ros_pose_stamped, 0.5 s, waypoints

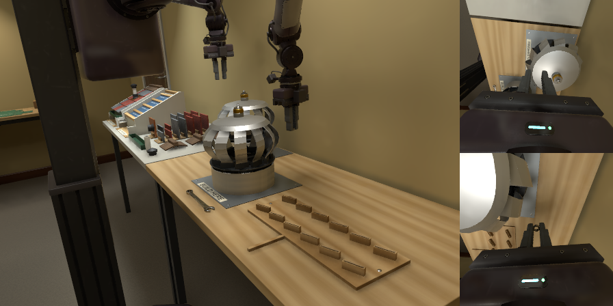R 520 -66 944, 1 0 -100, 98 18 1, 12. L 496 359 1088, -1 -1 -100, 100 0 -1, 22. Base. Camera -114 -897 1183, 42 86 -29, 88 -46 -8
right_pose: {position: {x: 0.5196, y: -0.0661, z: 0.9443}, orientation: {x: 0.640, y: 0.768, z: 0.004, w: 0.004}}
right_gripper: {position: 0.0121}
left_pose: {position: {x: 0.4956, y: 0.3585, z: 1.0882}, orientation: {x: 0.708, y: 0.706, z: -0.004, w: 0.000}}
left_gripper: {position: 0.0215}
base: {forward: 0.0000, left: 0.0000, turn_left: 0.000}

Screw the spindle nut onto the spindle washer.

right_pose: {position: {x: 0.4293, y: -0.0134, z: 1.0367}, orientation: {x: 0.640, y: 0.768, z: 0.001, w: 0.001}}
right_gripper: {position: 0.0001}
left_pose: {position: {x: 0.4955, y: 0.3584, z: 1.0883}, orientation: {x: 0.708, y: 0.706, z: -0.003, w: -0.001}}
base: {forward: 0.0001, left: 0.0000, turn_left: 0.000}
